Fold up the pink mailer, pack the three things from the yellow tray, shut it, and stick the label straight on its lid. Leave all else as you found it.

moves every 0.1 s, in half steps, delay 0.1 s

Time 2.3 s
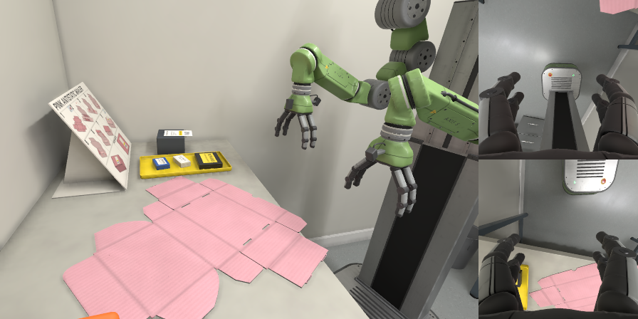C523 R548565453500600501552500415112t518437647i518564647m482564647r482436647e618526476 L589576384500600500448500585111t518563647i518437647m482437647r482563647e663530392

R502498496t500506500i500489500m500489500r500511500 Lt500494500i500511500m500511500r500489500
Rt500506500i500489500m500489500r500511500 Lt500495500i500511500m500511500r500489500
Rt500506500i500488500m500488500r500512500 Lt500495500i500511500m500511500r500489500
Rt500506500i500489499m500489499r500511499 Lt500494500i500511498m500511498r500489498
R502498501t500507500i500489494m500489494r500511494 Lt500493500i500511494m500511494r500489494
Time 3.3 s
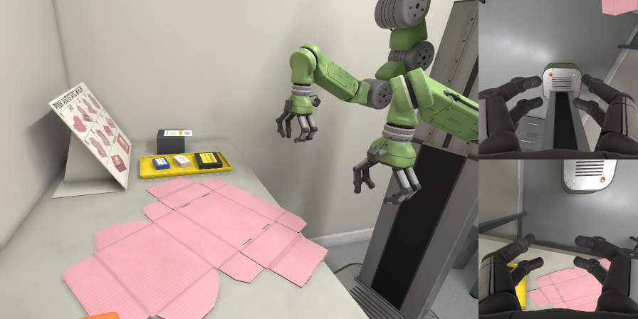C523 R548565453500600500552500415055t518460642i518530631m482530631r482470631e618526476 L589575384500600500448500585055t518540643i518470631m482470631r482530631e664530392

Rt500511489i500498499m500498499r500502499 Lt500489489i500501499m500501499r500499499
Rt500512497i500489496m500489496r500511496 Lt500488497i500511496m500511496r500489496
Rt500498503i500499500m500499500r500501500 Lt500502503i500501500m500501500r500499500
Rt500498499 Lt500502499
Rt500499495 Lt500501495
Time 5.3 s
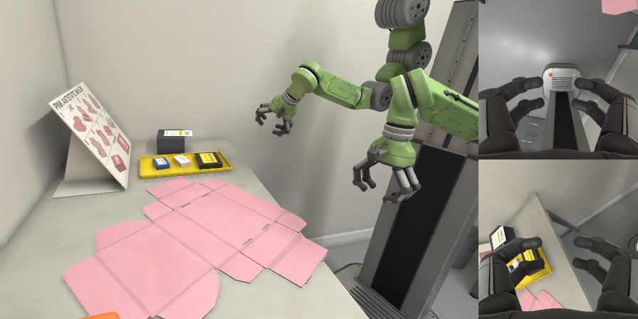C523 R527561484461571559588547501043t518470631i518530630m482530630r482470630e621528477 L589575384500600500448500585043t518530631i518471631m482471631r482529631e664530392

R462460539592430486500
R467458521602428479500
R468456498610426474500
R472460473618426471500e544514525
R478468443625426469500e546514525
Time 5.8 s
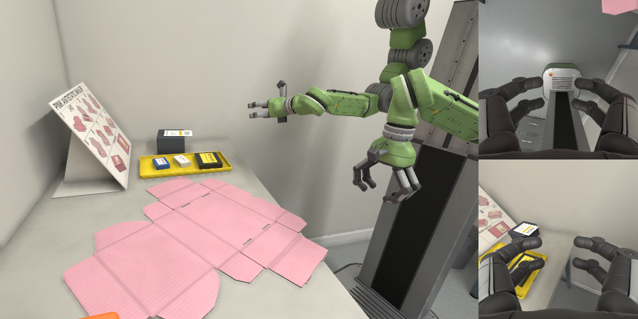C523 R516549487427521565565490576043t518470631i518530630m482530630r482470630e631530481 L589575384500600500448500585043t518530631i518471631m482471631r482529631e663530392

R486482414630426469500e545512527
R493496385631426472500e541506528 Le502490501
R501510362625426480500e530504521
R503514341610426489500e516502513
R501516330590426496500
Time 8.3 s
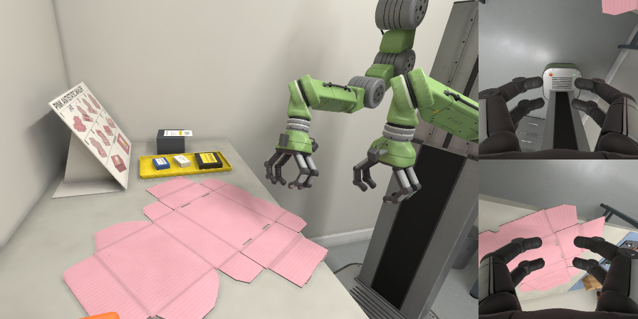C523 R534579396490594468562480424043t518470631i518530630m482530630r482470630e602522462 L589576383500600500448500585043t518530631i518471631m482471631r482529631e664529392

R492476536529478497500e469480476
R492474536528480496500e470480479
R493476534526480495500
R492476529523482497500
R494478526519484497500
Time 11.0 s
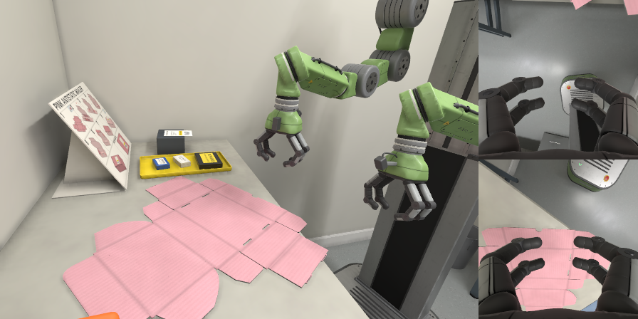C523 R530569410500600500582500442043t518470631i518530630m482530630r482470630e592515455 L591581368490597477467519593043t518530631i518471631m482471631r482529631e674530393

L504508454470528509500
L501504455469530511500
L498500458468534510500
L497496464467536512500
L495490470466538514500
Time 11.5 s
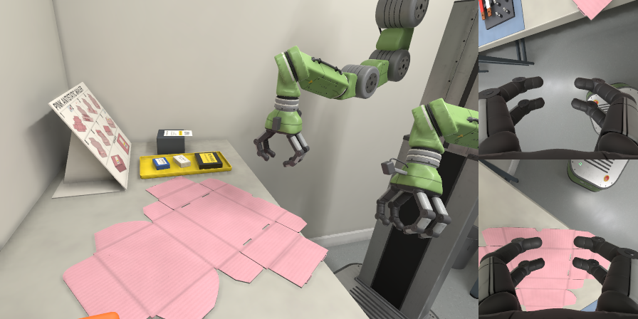C523 R530569410500600500581500442043t518470631i518530630m482530630r482470630e592515455 L590582355473586457490542590043t518530631i518471631m482471631r482529631e685531394

L494488478466540514500
L493484486468540515500
L488484497469540518500
L485490509472540521500
L483504521479538524500
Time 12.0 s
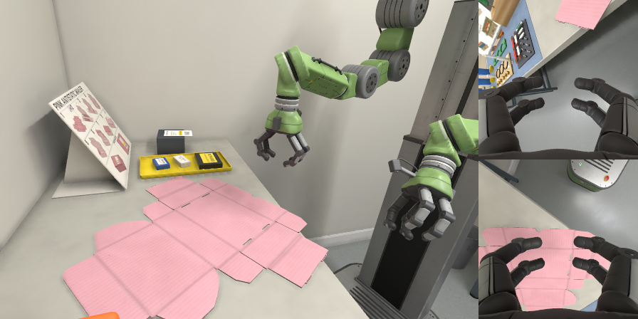C523 R530569410500600500581500442043t518470631i518530630m482530630r482470630e592515455 L587579351446567449513566574043t518530631i518471631m482471631r482529631e698531397

L483518530489534526500
L485530537497530529500
L487534542502528531500
L492530546505526535500
L495518548506524537500
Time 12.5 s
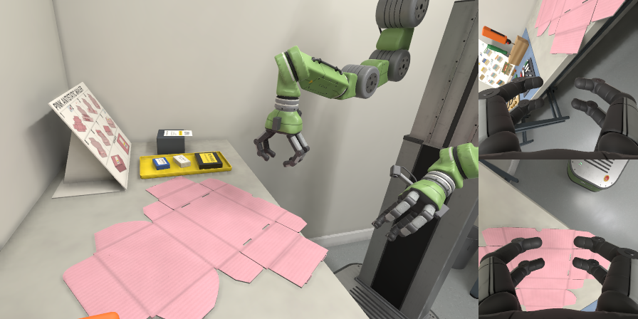C523 R530569410500600500581500442043t518470631i518530630m482530630r482470630e592515455 L581584360419547465515574565043t518530631i518471631m482471631r482529631e704532401

L488492549503526540500
L469452554497532544500
Re500508500 L443408570486546549500
L428382596478560547500
L429372615470570542500
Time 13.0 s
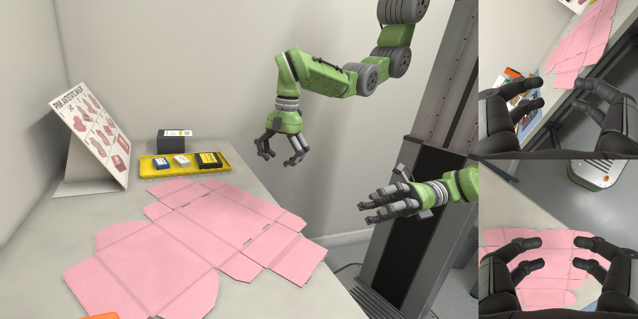C523 R530569410500600500582500442043t518470631i518530630m482530630r482470630e592515455 L573571376401512492505581559043t518530631i518471631m482471631r482529631e698528400

L447390629466578531500
L470424630463580517500
L494462621461578501500
L511496600458574487500
L525524571453566476500
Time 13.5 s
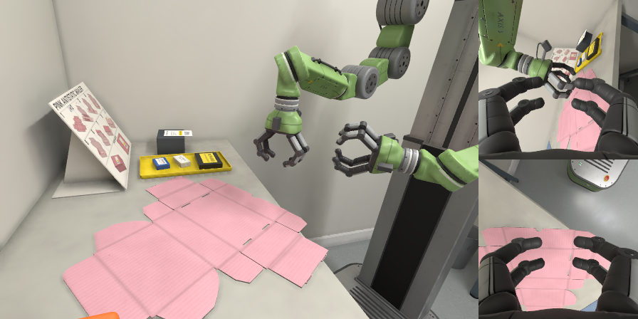C523 R530569410500600500581500442043t518470631i518530630m482530630r482470630e592515455 L564551409416504554519595523043t518530631i518471631m482471631r482529631e686526396

L532544537449556466500e452494485
L537556504448544459500
L537558472445532456500
L541556448446524454500
L540546428446514454500
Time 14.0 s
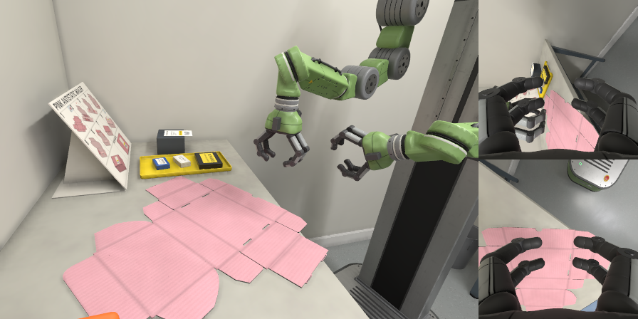C523 R530569410500600500581500442043t518470631i518530630m482530630r482470630e592515455 L574566413453555569548582468043t518530631i518471631m482471631r482529631e676523393

L538534414445506456500
L537520405445500460500
L534508402448494463500e473490491
L533498405453490468500
L528490410458488472500
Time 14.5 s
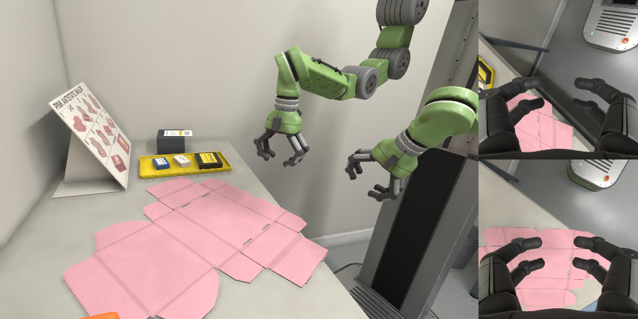C523 R530569410500600500581500442043t518470631i518530630m482530630r482470630e592516455 L585574389481592536570538440043t518530631i518471631m482471631r482529631e669520391

L527482418461488475500
L525480428465488479500
L520478441471490486500
L515480454477492488500
L513484469484494491500
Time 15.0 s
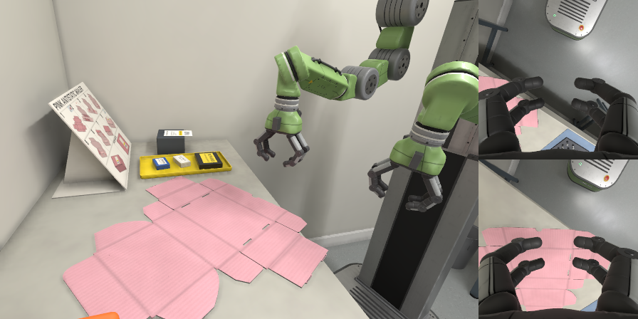C523 R530569410500600500581500442043t518470631i518530630m482530630r482470630e592516455 L592570369497600506580506440043t518530631i518471631m482471631r482529631e666516390

L507490483491496496500
hold
hold
L502498501498500499500
B504499499
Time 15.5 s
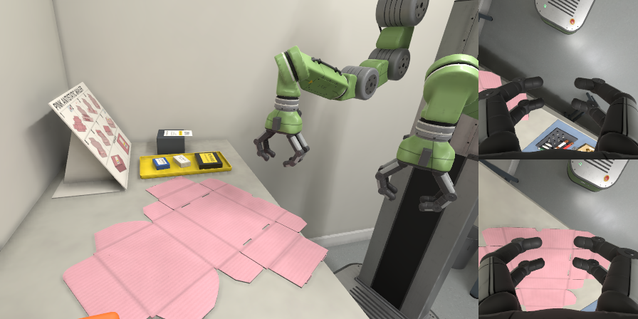C523 R530569410500600500581500442043t518470631i518530630m482530630r482470630e592516455 L593569365500600500581500442043t518530631i518471631m482471631r482529631e666515390

B512496498
B522492496
B531489495
B539487494
B545485493
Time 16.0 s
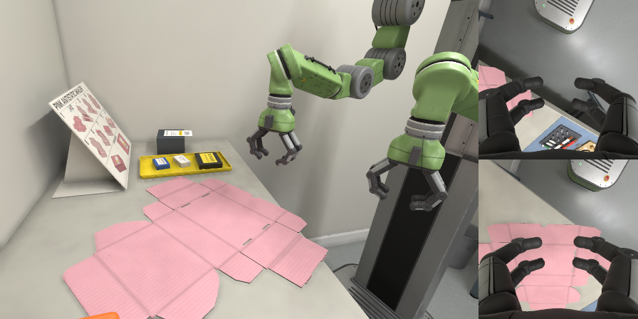C523 R520568410500600500581500441043t518470631i518530630m482530630r482470630e579516453 L583568364500600500581500441043t518530631i518471631m482471631r482529631e652515387

B550483491
B553482491
B555481491
B556481491
B554481490
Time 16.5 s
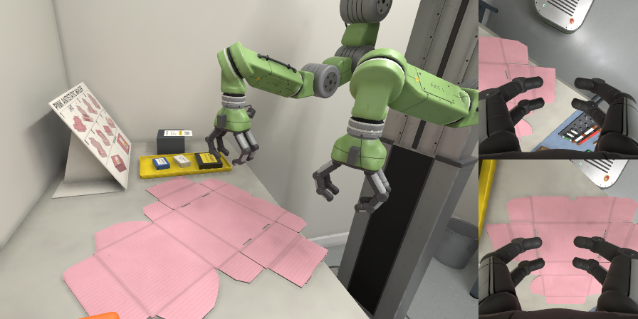C523 R490569408500600500579500439043t518470631i518530630m482530630r482470630e551516450 L551569360500600500579500439043t518530631i518471631m482471631r482529631e621515381

B550482491
B546484492
B540487493
B532490494
B523492496
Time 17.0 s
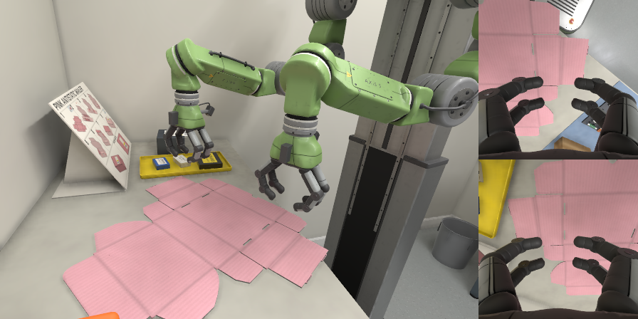C523 R463569408500600500577500436043t518470631i518530630m482530630r482470630e528516448 L523569359501600500577499436043t518530631i518471631m482471631r482529631e597515378

B514495498
hold
hold
hold
hold
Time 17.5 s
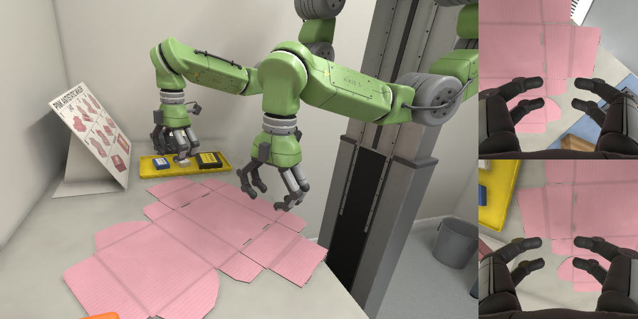C523 R459569408500600500577500436043t518470631i518530630m482530630r482470630e525516448 L518568359500600500577500436043t518530631i518471631m482471631r482529631e593515377

hold
hold
hold
hold
hold
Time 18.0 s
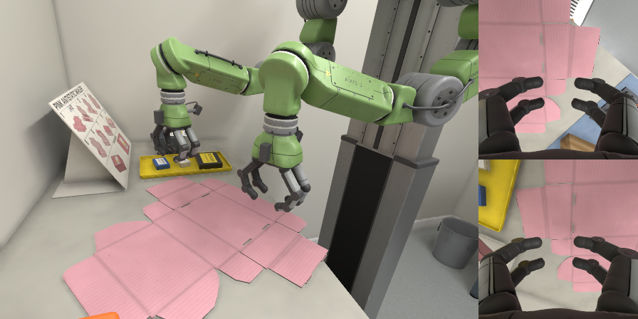C523 R458569408500600500577500436043t518470631i518530630m482530630r482470630e524516448 L518569358500600500577500436043t518530631i518471631m482471631r482529631e592515377

hold
hold
R502506501e498506499 L502506501e496506499
R500522500e498520499 L500522500e498522499
R500538500e498536499 L500538500e498538499
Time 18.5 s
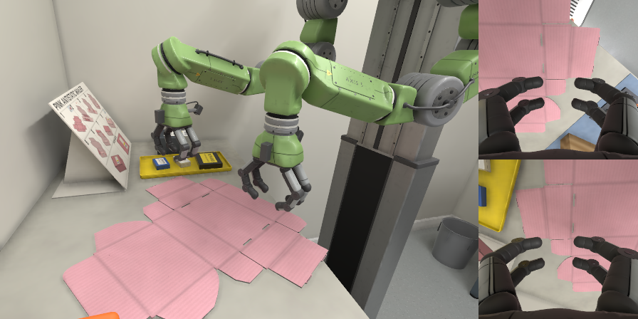C523 R459570408500600500577500436043t518470631i518530630m482530630r482470630e524517448 L518570359500600500577500436043t518530631i518471631m482471631r482529631e592517377

R502548501e498546499 L502548501e498546499
R502550501e500548500 L502550501e500548500
R502546501e498548499 L502546501e498548499
R502532501e498542499 L502534501e498542499
R502514501
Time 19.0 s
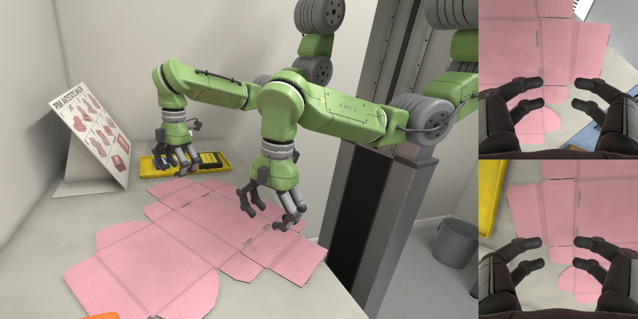C523 R459582408500600500577500436043t518470631i518530630m482530630r482470630e524530448 L518582358500600500577500436043t518530631i518471631m482471631r482529631e592529377

hold
hold
hold
hold
R482508484497500497500 L490510480503500505500
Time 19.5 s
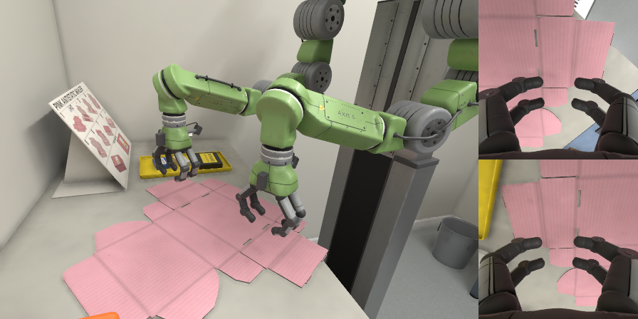C523 R459583408500600500577500436043t518470631i518530630m482530630r482470630e524530448 L518583358500600500577500436043t518530631i518471631m482471631r482529631e592530377

R462520467492498491500 L476522457508498509500
R446530453489498488500 L465532438511498512500
R443538448489498488500 L462538435510498514500
R455546458490500491500 L470548450508498513500
R473554474493500496500 L485556470
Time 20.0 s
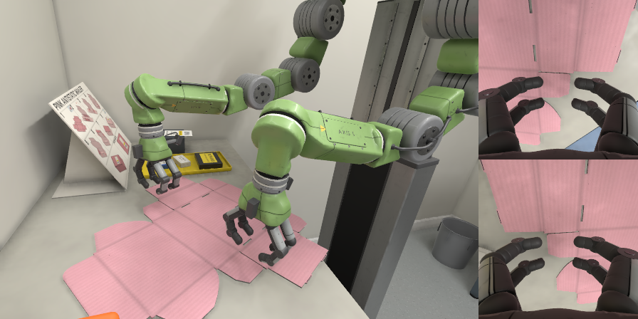C523 R446592397510599493577488437043t518470631i518530630m482530630r482470630e508524440 L509592345491599508577512437043t518530631i518471631m482471631r482529631e586534372

R490550491496500499500 L497550489501500504500
R500540500 L503538499
R505530504 L504528501
R504520501 L501520503
R500510500 L502510501
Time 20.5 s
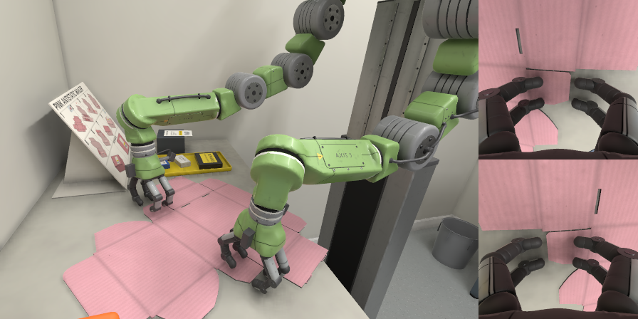C523 R445602396511599491577486437043t518470631i518530630m482530630r482471630e505525438 L509602343489599509577514437043t518530630i518471631m482471631r482529630e585537372

L502504501
hold
Lr500502501
R504502499r500500501 L499504502
R508502494 L494504504t500501501
R512504489r500499501 L491504508r500502501
R514504488 L488504511
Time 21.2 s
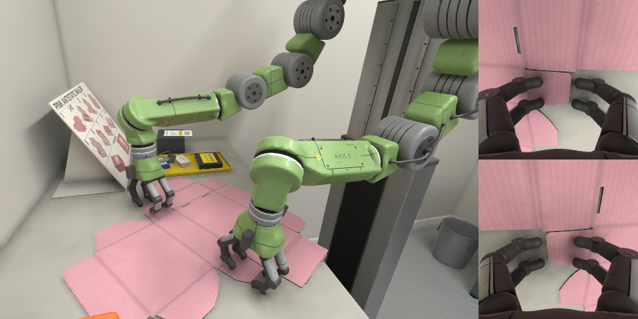C523 R445602395510599491577487437043t518470630i518530630m482530630r482471630e505525438 L508602343489599508577513437042t518529630i518471631m482471631r482530630e584537371

R516504488t500500501 L488504511
R513504492r500500501 L493504510
R511504493 L493502508t500498501
R509500497t500503500i500495499m500495499r500506499 L496498507i500504498m500504498r500496499
R508496496t500505499i500494498m500494498r500508497 L496494505t500495499i500506498m500506498r500493498
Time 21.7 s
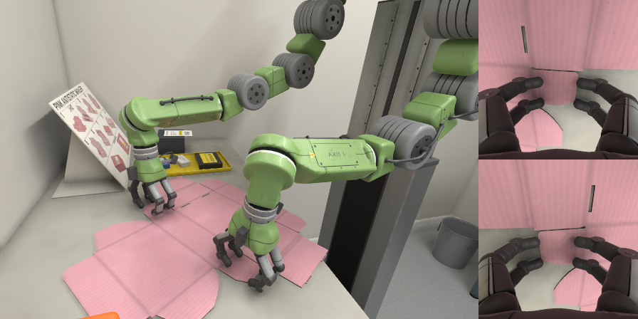C523 R447602393510599492577487437047t518467631i518529630m482529630r482468631e506526437 L506602345490599508577513437046t518533631i518471631m482471631r482533631e583537371

R507490498 L498488506
R509482497 L496482505
R512474495497500497500i500499500m500499500r500507498 L495470509503500505500
R515466492493500496500 L492460512504500508500
R523458488489500490500i500499500m500499500r500508497 L484452516506500513500
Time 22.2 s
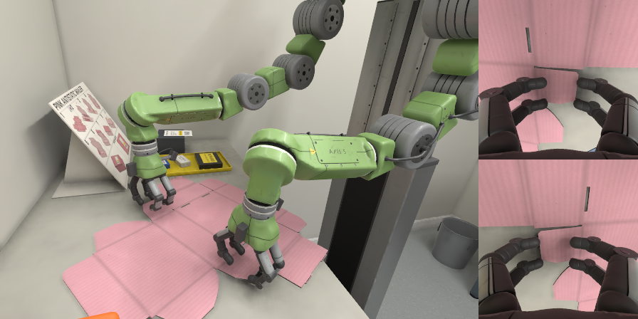C523 R447597393511599491577486437041t518467631i518524629m482524629r482468631e507525438 L506597345488599509576515437040t518533631i518477629m482477629r482532631e584536372

R529454482485498487500 L476450522511500518500i500501500m500501500r500493498
R536456474480498483500i500500501m500500501r500507498 L468450528514500523500
R541462469477500480500t500503500i500501500m500501500r500505499 L462456534515500526500t500496500r500494499
R544470468474500475500t500502501i500506502m500506502r500497502 L459468537516502528500t500496500i500498500m500498500r500495500
R544480468473498474500t500500502r500496502 L459478537517502531500t500498501i500497501m500497501r500498501
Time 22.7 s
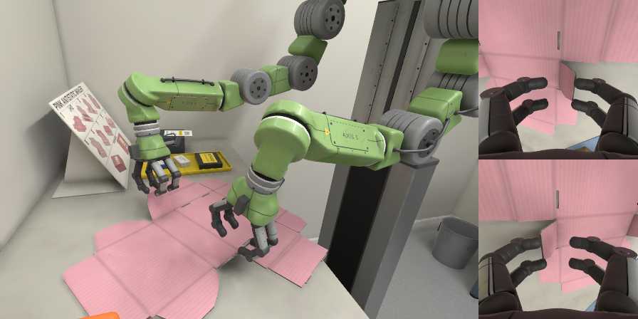C523 R454585387522594476574467441037t518471629i518524629m482524629r482475629e507521440 L499585351472594518572533439035t518529629i518477629m482477629r482527629e586534372

R544490468471496474500 L461488536519502533500t500502503i500493502m500493502r500503502
R545498470470496476500t500498503 L464496535518502535500t500504503
R542512474470498476500 L469508530519502533500
R536524478470498476500t500497502 L475520526517504533500t500504502r500502500
R524530485472496476500 L483528520517504533500
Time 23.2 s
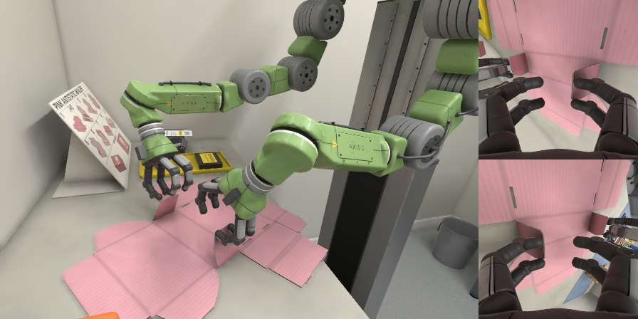C523 R465584379542579455565439455042t518471631i518529631m482529631r482471631e506523442 L489583359448579533558561445043t518530631i518471631m482471631r482529631e591539374

R513530494472496476500 L491532514517504533500
R506528500473496479500 L498530506517504533500
R503522505476496482500 L504524501514502528500
R503512505487498489500 L504512499509500518500t500499500
R501498503 L504500499502500507500
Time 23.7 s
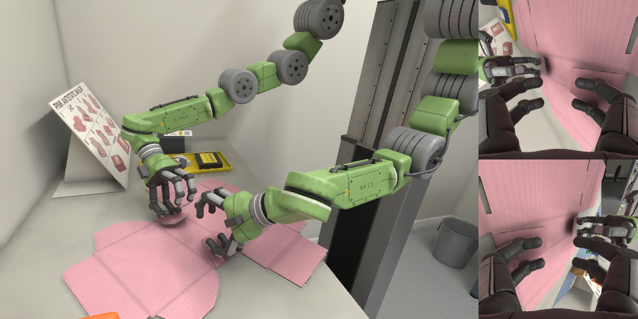C523 R468590377557557442553420474042t518471631i518529631m482529631r482471631e496521442 L486590362431558544537580453044t518530631i518471631m482471631r482529631e595544375

R504474501501500504500 L504472501492500499500
R504446501505502512500t500499500 L503446503484498497500t500501500
R500434506510504520500 L508434501480496491500
R496440511515504524500t500500499 L514442494475494486500t500500499
R487460515519506527500t500501499 L519462487475494479500
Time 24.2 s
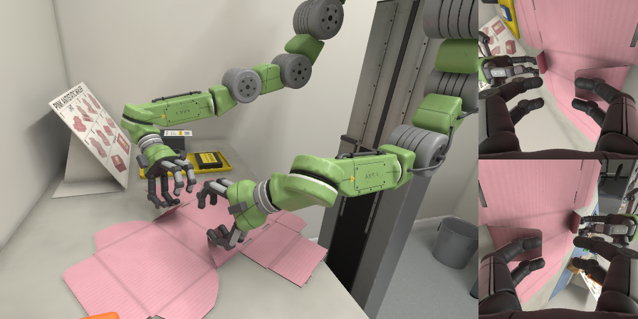C523 R467580378550565443560427469043t518470631i518529631m482529631r482471631e505522445 L488580361432564536541573446044t518530631i518471631m482471631r482529631e598541377

R480482517521506528500 L521482481477492474500
R475494517522506528500 L522494478476492469500
R476496517524508529500 L521498480476492469500
R481500515524508529500 L520502483476492469500
R486504512524506529500 L519504487479492468500
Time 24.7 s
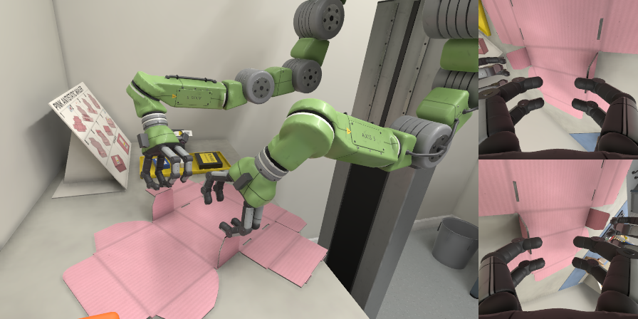C523 R460577383527586456573452452043t518471630i518529631m482529631r482471631e513523445 L493577356449585515560548436043t518530631i518471631m482471631r482529631e595537377

R488508511524506529500 L516508490479492468500
R491510510526508529500 L511510491481492469500
R491512510526508529500e526522490 L509512490481492467500
R489512507524508529500 L509512490481492467500
R492512506522506524500 L509512490482492471500
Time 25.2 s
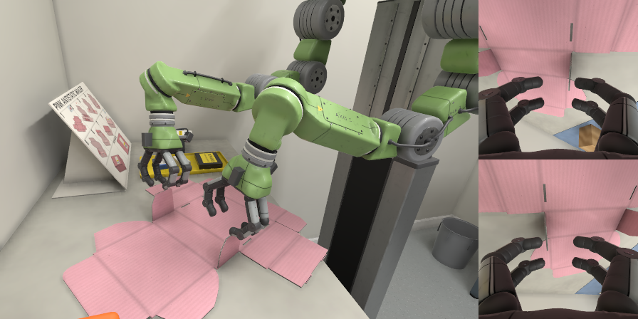C523 R456580386501597476578484440043t518471630i518529631m482529631r482471631e520528443 L497580352475597496574516435043t518530631i518471631m482471631r482529631e585533375

R494508504517504520500 L509508492485494476500
R498504506511502512500
L504500501497500495500
R502498501
hold
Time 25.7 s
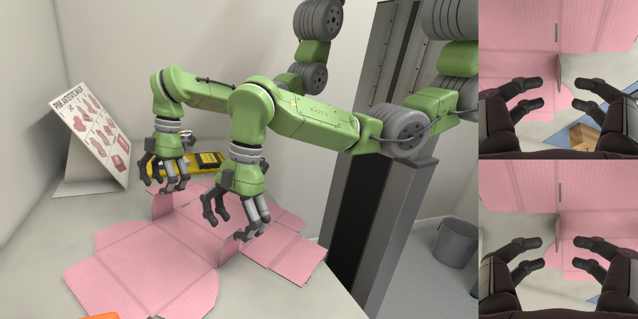C523 R454582387489599487578500437043t518471630i518529631m482529631r482471631e522529442 L499582350489599487577500437043t518530631i518471631m482471631r482529631e580531375

hold
hold
L502500501
hold
L502500501
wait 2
R501514503t500503500i500497500m500497500r500503500 L502514501t500497500i500503500m500503500r500497500
R501528503t500505500i500495500m500495500r500505500 L504528501t500494500i500505500m500505500r500495500
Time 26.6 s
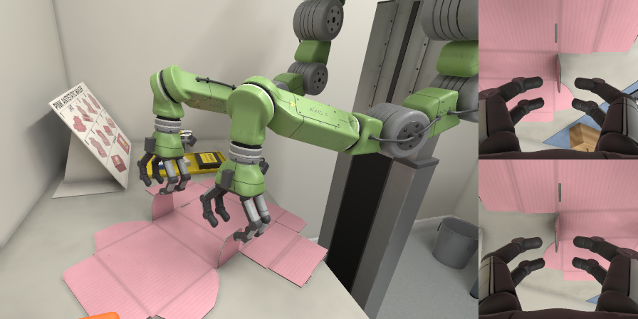C523 R454582387489598486578500437043t518471630i518529631m482529631r482471631e522529442 L499582350489599487577500437043t518530631i518471631m482471631r482529631e580532375

R501540503t500505500i500495500m500495500 L504540501i500505500m500505500
R502544501i500495500m500495500r500505500 L504544501i500505500m500505500r500495500
R501542503t500502500i500495500m500495500r500505500 L502542501t500498500i500505500m500505500r500495500
R500534500t500502500i500495500m500495500r500505500 L502534501i500505500m500505500r500495500
R500518500t500502500i500495500m500495500r500505500 L502518501t500498500i500505500m500505500r500495500
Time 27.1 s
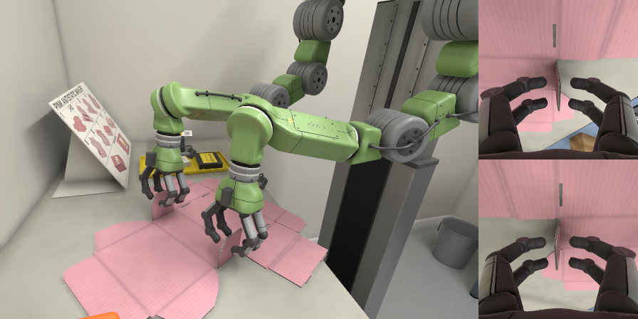C523 R454593387490599487578500437030t518476631i518522631m482522631r482478631e522533442 L499593350490599487577500437030t518524631i518478631m482478631r482522630e581535375

R502506501t500503500i500495500m500495500r500505500 L504506501t500497500i500505500m500505500r500495500
Rt500504500i500495500m500495500r500505500 Lt500496500i500505500m500505500r500495500
Rt500504500i500495500m500495500r500505500 Lt500496500i500505500m500505500r500495500
Rt500504500i500495500m500495500r500505500 Lt500496500i500505500m500505500r500495500
Rt500504500i500495500m500495500r500505500 Lt500496500i500505500m500505500r500495500
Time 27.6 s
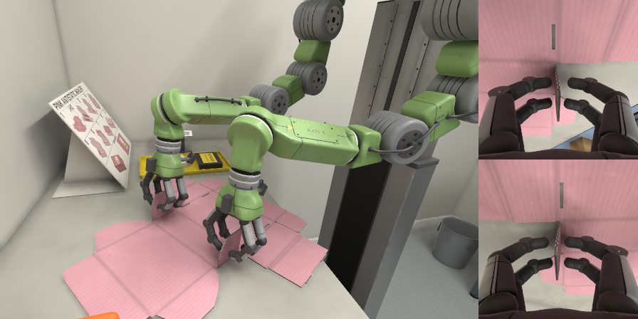C523 R454595387489599487578500437018t518481631i518515631m482515631r482485631e523533442 L499595350489599487577500437018t518519631i518485631m482485631r482515630e581536375

Rt500504500i500495500m500495500r500505500 Lt500496500i500505500m500505500r500495500
Rt500504500i500495500m500495500r500505500 Lt500496500i500505500m500505500r500495500
Rt500504500i500495500m500495500r500505500 Lt500496500i500505500m500505500r500495500
Rt500505500i500495500m500495500r500505500 Lt500495500i500505500m500505500r500495500
Rt500505500i500499500m500495500r500501500 Lt500495500i500501500m500505500r500498500
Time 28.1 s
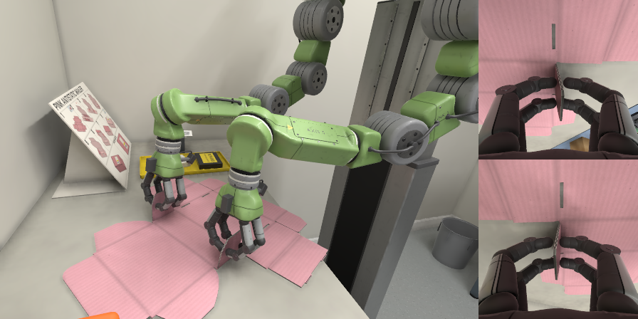C523 R454595387489599486578500437006t518487631i518509631m482508631r482491631e523533442 L499595350489599487577500437006t518513631i518491631m482491631r482509631e581536375

Rt500505500m500500499r500500499 Lt500495500m500500499r500500499
Rt500505500i500501499m500501499r500500499 Lt500495500m500500499r500500499
Rt500500499i500498499m500498499r500503499 Lt500498500
Rt500502497i500492496m500492496r500507496 Lt500498498i500506497m500507497r500494497
Rt500504496i500487493m500487493r500511494 Lt500496496i500511494m500512494r500489495
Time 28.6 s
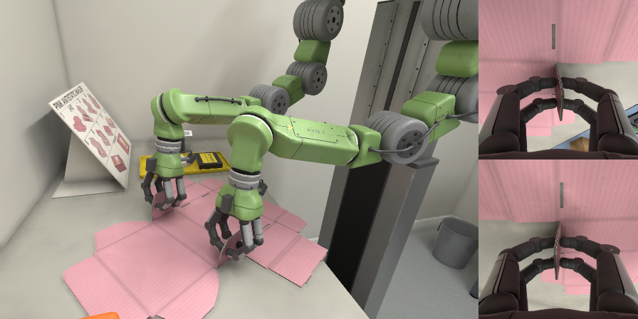C523 R454595387489599487578500437001t518492631i518509631m482508631r482491631e523533442 L499595350489599487577500437001t518508631i518491631m482492631r482509631e581536375

Rt500507495i500487492m500486492r500513492 Lt500493494i500514491m500515491r500487492
L500498500m500514492
R499496502499502502500 L499498497i500513492
R497498503499504502500 L494498492500504500500t500494496m500513492r500488493
R493498502502506501500t500506496 L488498486500508500500
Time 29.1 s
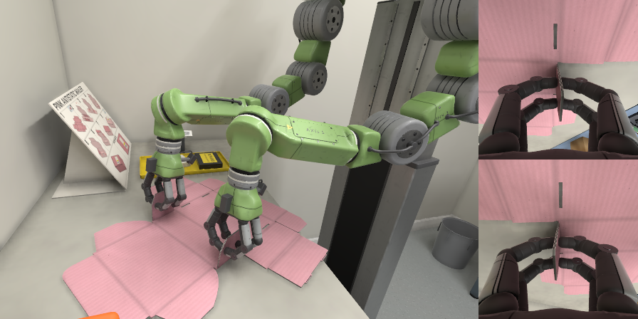C523 R454595387489598486577500436000t518492630i518507630m482506631r482492631e523533442 L498594350489599487577501437000t518507630i518493631m482493631r482508630e580535375

R489498501502510501500r500513492 L481500481498510499500
R485498500500512500500 L472500476498512499500
R484498499499514502500 L466500474500514500500
R482498498501516503500 L463498471500516500500
R484498499502518501500 L461498471498518499500
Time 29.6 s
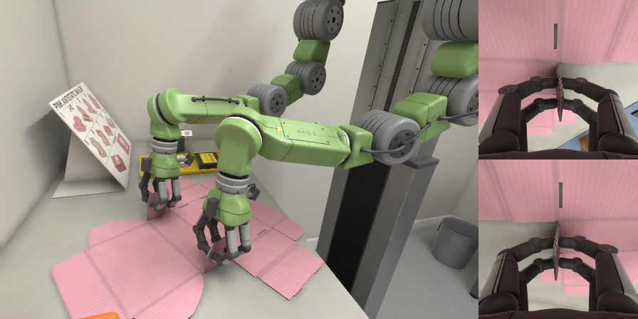C523 R451595386488598487570499429000t518492630i518507630m482506631r482492631e520531440 L491595345487599489570501429000t518507630i518493631m482493631r482508630e572534372

R484498499500518500500 L459498470498520499500
R484498499500520500500 L457498469500520500500
R485498500501520503500 L459498472500520500500
R487498500501518503500 L459498472497518501500
R487496500502516501500 L462498473497518501500
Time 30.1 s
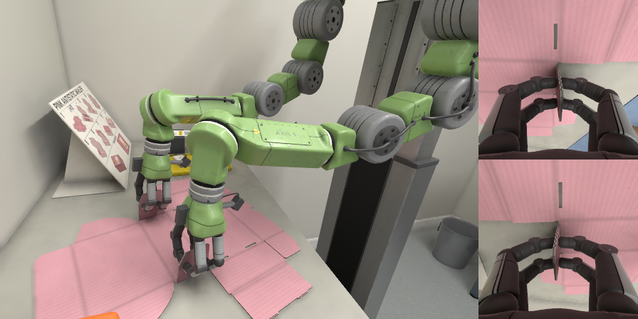C523 R447595385486598490557500418000t518492630i518507630m482506631r482492631e517529438 L479595338486599491557501418000t518507630i518493631m482493631r482508630e561531366

R490496499500516500500 L468498477500516500500
R492498499500514500500 L473498481500514500500
R496500501502512501500 L478498484497512501500
R496498501501508503500 L485498489497508501500
R497498503501504503500 L492498493498504499500
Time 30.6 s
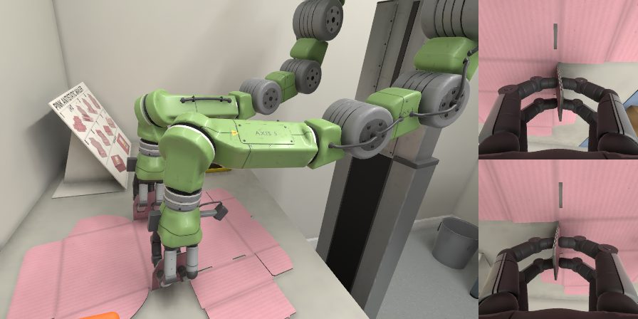C523 R444595384485599492546499411000t518492630i518507630m482506631r482492631e515528436 L471595333484598493546501411000t518507630i518493631m482493631r482508630e554528363

hold
hold
L503498497
hold
L504498501500500500500
R501498503
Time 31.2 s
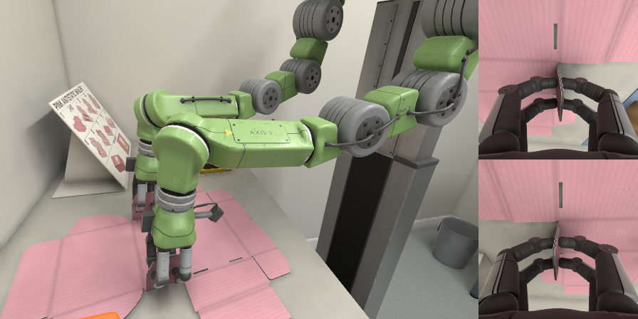C523 R444595384484598492545500411000t518492630i518507630m482506631r482492631e515528436 L470595333484599493545501411000t518507630i518493631m482493631r482508630e553528363

hold
R501498503500500500500t500506497i500488493r500514491 L503498499
Rt500505498i500491495m500489494r500511493 Lt500495496i500510493m500511493r500491495
Rt500502499i500496498m500496498r500505498 Lt500498499i500504498m500505498r500496499
Rt500499500i500501500m500501500r500499500 Lt500501500i500499500m500499500r500501500
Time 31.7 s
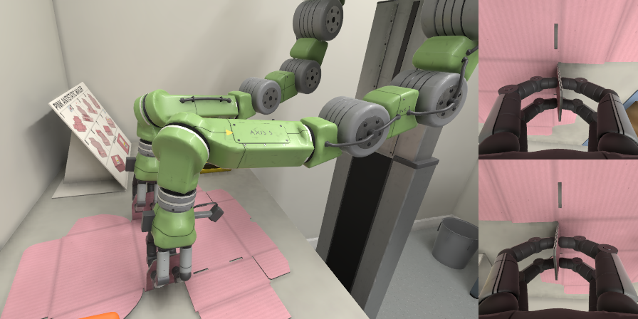C523 R444595384485598492545499411000t518492630i518507631m482506631r482492631e515528436 L470595333484599493545501411000t518508630i518493631m482493631r482508630e553528363

Lt500501500
Rt500498500i500502500m500502500r500498500 Lt500502500i500498500m500498500r500502500
Rt500497500i500502500m500502500r500498500 Lt500502500i500498500m500498500r500502500
Rt500494500i500506500m500506500r500495500 Lt500506500i500494500m500494500r500505500
Rt500489500i500511500m500512500r500490500 Lt500510500i500489500m500489500r500510500
